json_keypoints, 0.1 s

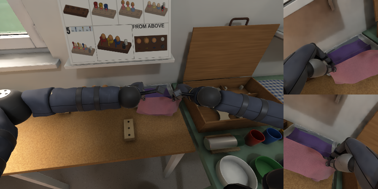R 513 -267 141, 23 20 -95, 96 -19 19, 0, tips 15 45 125, 16 58 127, 7 45 63, -10 43 56, -22 41 51. L 529 -109 167, 16 -26 -95, -98 11 -19, 0, tips 16 -44 125, 17 -57 127, 6 -45 63, -10 -43 56, -22 -42 51. Base. Head -12 46. Camera 129 -17 617, 68 -14 -72, -21 -98 0
{"right": {"points": [485.6, -291.0, 255.7, 503.1, -265.1, 139.4, 522.3, -268.9, 143.2], "thumb": [14.8, 44.8, 125.0], "index": [15.7, 57.6, 126.7], "middle": [6.6, 45.0, 63.0], "ring": [-9.8, 42.8, 55.6], "little": [-21.8, 41.5, 50.8]}, "left": {"points": [510.3, -77.8, 281.8, 519.7, -107.9, 165.6, 539.2, -110.0, 169.4], "thumb": [15.9, -44.0, 125.4], "index": [17.4, -56.9, 126.8], "middle": [6.3, -45.3, 62.9], "ring": [-10.0, -43.0, 55.9], "little": [-21.8, -41.7, 50.7]}, "base": [0.0, 0.0, 0.000], "head": [-0.208, 0.802]}

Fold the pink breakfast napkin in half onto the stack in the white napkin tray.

{"right": {"points": [492.8, -287.7, 249.6, 511.0, -262.9, 133.2, 530.3, -266.7, 137.1], "thumb": [17.7, 69.3, 114.8], "index": [20.6, 32.2, 115.5], "middle": [6.6, 44.3, 63.4], "ring": [-9.8, 42.1, 56.1], "little": [-21.3, 41.2, 51.2]}, "left": {"points": [517.5, -72.8, 271.2, 526.5, -104.5, 155.4, 546.5, -106.8, 159.4], "thumb": [17.6, -70.3, 114.5], "index": [20.2, -30.5, 114.9], "middle": [6.4, -45.2, 62.7], "ring": [-10.1, -43.3, 55.8], "little": [-21.4, -41.7, 50.7]}}
